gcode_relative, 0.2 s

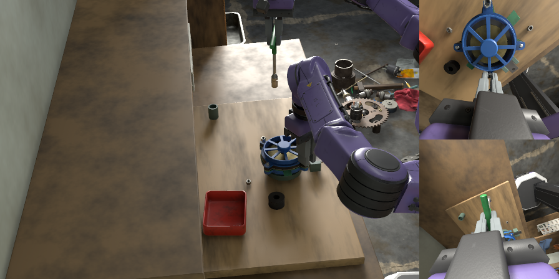R 452 -339 215, 0 0 -100, -99 17 0, 11. L 401 -23 89, 0 0 -100, -80 -59 0, 9. Base. Camera 538 1027 982, 6 -78 -62, -100 -1 -7

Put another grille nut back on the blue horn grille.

T1 G91 G1 X0.0 Y0.0 Z0.0 A0.0 B0.0 C0.0 S0.0
T2 G91 G1 X0.0 Y0.0 Z0.0 A0.0 B0.0 C0.0 S20.9
